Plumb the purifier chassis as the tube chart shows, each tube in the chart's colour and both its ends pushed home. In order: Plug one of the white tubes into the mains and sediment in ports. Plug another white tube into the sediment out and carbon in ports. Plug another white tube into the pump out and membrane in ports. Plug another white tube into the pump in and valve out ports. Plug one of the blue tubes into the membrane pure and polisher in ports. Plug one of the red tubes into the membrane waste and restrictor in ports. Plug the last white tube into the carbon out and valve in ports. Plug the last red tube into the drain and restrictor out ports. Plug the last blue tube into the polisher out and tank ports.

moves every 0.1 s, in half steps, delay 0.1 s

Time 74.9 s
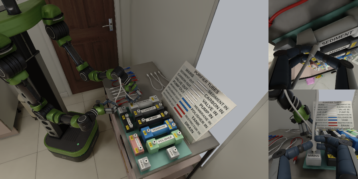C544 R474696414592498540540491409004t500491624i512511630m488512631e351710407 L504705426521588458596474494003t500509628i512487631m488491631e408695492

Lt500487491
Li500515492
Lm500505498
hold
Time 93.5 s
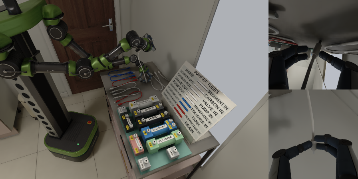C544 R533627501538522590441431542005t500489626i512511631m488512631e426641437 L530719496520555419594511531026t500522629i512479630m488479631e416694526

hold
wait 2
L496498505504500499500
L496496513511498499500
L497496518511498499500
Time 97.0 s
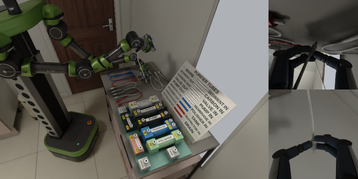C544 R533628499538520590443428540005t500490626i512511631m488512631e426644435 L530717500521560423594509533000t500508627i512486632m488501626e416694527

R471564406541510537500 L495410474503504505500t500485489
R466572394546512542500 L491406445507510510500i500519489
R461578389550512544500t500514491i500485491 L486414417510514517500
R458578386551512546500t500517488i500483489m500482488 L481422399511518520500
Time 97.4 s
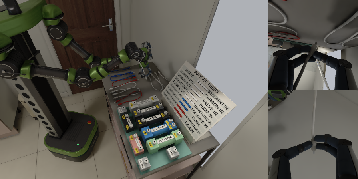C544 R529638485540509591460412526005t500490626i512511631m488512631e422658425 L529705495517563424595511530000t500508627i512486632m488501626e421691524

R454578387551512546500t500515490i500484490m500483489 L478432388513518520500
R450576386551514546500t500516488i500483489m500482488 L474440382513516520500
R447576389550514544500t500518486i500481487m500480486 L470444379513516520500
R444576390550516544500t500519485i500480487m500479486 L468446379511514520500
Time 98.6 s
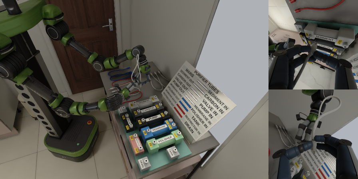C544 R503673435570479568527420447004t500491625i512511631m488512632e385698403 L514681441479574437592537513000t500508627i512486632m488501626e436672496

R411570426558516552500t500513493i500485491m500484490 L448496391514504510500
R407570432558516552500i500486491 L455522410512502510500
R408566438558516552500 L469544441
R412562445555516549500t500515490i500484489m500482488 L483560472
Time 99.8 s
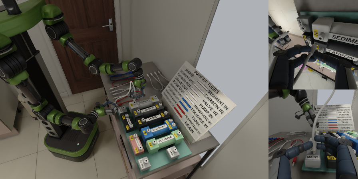C544 R474696413591492541541493409004t500491625i512511631m488513632e351710407 L505694422473578443590542514000t500508627i512486632m488501626e431673487

hold
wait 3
L497498503
R499498504 L496498505
R500498506
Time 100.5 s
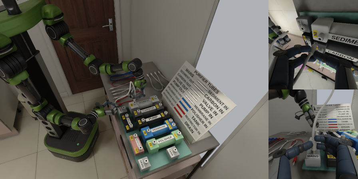C544 R474697412591492541541493409004t500491625i512511631m488513632e351710407 L505694422473578443590542514000t500508627i512486632m488501626e431673487

hold
hold
L499498502
hold
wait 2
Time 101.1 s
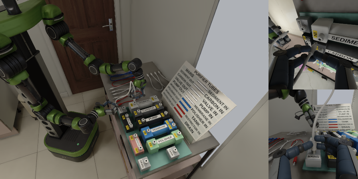C544 R474697413591492541541493409004t500491625i512511631m488513632e351710407 L505694422473578443590542514000t500508627i512486632m488501626e431673487

L499500504507500496500
L501504504515500492500
L501514504517500492500
L499524502
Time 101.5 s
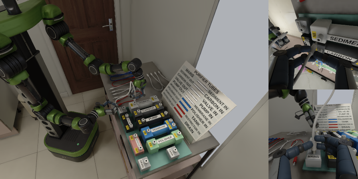C544 R474697413591492541541493409004t500491625i512511631m488513632e351710407 L505695423475581448591538516000t500508627i512486632m488501626e431673486

L498530501
L498530501
L498526501
L498524501t500484488i500520488m500506495
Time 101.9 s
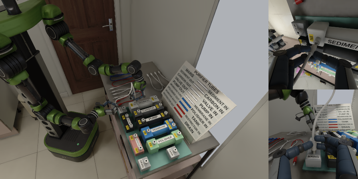C544 R474696413591491541541493409004t500491625i512511631m488513632e351710407 L506699423476583449591537517000t500507627i512486632m488501626e430673485

L498520501t500483486i500522487m500508494
R500500500 L498512501t500481484i500524485m500509493
Lt500481484i500525484m500510493
L496510501
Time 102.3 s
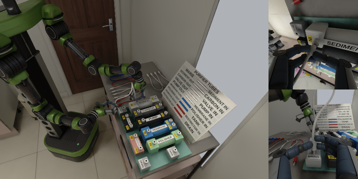C544 R474697413591492541541493409004t500491625i512511631m488513632e351710407 L506700423476583450591537517000t500506625i512485632m488502625e430674486

L496510501
L496512501
hold
hold
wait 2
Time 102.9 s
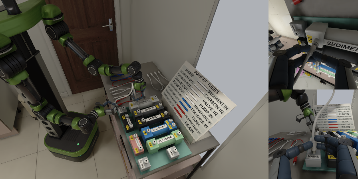C544 R474697413591492541541493409004t500491625i512511631m488513632e351710407 L506701423476583450591537517000t500506625i512485632m488503625e430674486

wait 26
L498506501t500483487i500524486m500506496
L498502501500500500500t500493495i500515492m500496501
L498500501t500508502i500502497m500483505
L498498501t500514504i500496498m500479505
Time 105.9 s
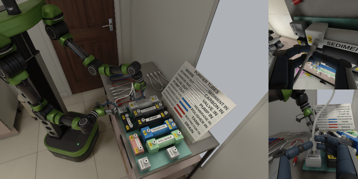C544 R474697413591492541541493409004t500491625i512511631m488513632e351710407 L506700423476583450591537517000t500507625i512485631m488499625e430674486

L499498502503500497500t500514505m500478506
L497494503510500493500t500509503i500496500m500483504
L496486505523498484500t500503501i500498500m500488502
L494478507536498475500m500499500
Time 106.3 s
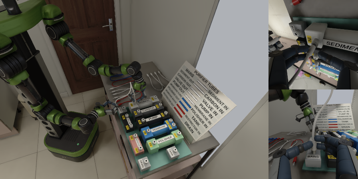C544 R474697413591492541541493409004t500491625i512511631m488513632e351710407 L506700423479586454592533519025t500520630i512480631m488477631e429674484

L493472504549498466500i500501500m500504500
L491472504560498459500
L491476502565496456500m500504500
L494482500565496456500m500503499
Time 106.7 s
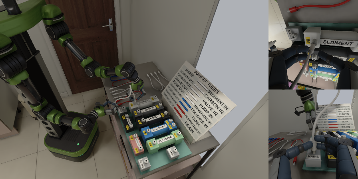C544 R474697413591492541541493409004t500491625i512511631m488513632e351710407 L506697424497598480596508526023t500520630i512481631m488480631e424674477

L500488500549496466500
L508490502534498476500
L517494507m500499500
L523494509
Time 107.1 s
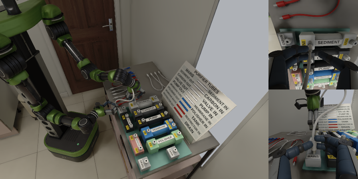C544 R474697413591491541541493409004t500491625i512511631m488513632e351710407 L507695425513599502595487527022t500520630i512481631m488482630e421673471

L526496512
L524496511
L514502508
L507506504
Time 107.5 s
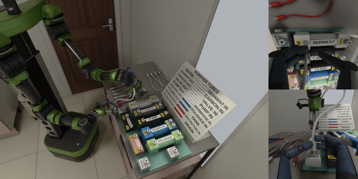C544 R474697413591492541541493409004t500491625i512511631m488513632e351710407 L511695426513599503595486527023t500520630i512481631m488480631e423671471

L501508502
L499512502m500501500
L499520504m500501500
L499530504
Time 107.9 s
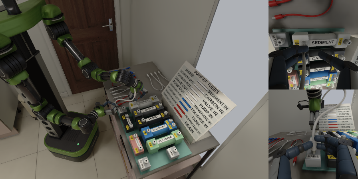C544 R474697413591492541541493409004t500491625i512511631m488513632e351710407 L511697426514599503595486527022t500520630i512481630m488481630e423671471

L498534506
L498542506m500499501
L498548506502500501500
L500552506i500496504m500496504
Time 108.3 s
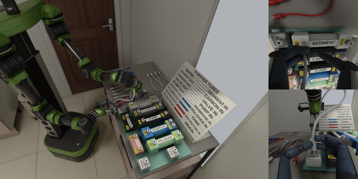C544 R473696413591491541541493409004t500491625i512511631m488513632e351710407 L511698426514599502595486527018t500520630i512485627m488485626e423671472

L502552507i500495506m500495506
Li500493507m500493507
Li500492508m500492508
Li500491509m500491509
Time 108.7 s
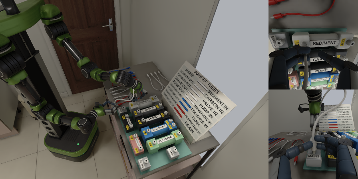C544 R473696413591491541541493409004t500491625i512511631m488513632e352710407 L511698426513599502595487527018t500520630i512485626m488485626e423671472

Li500490510m500490510
Li500489511m500489511
Li500489511m500488511
Li500488510m500487510
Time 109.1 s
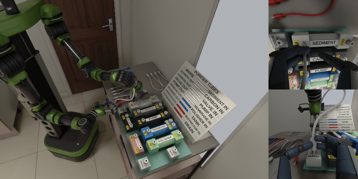C544 R473696413591491541541493409004t500491625i512511631m488513632e352710407 L511698426513599502595487527019t500520630i512484628m488484628e423670472

L500552508i500487510m500487510
L498550508i500487510m500486510
L496554507i500486510m500486510
L496558507i500486510m500485510
L496554505
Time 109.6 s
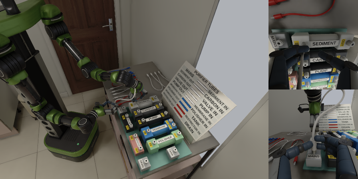C544 R473696413591491541541493409004t500491625i512511631m488513632e352710407 L511698426513599502595487527021t500520630i512482631m488482631e423671472

hold
Lm500486508
hold
Li500487507
hold
Lt500502500i500485507m500483507
L496542505504500499500t500510500i500475505m500473505
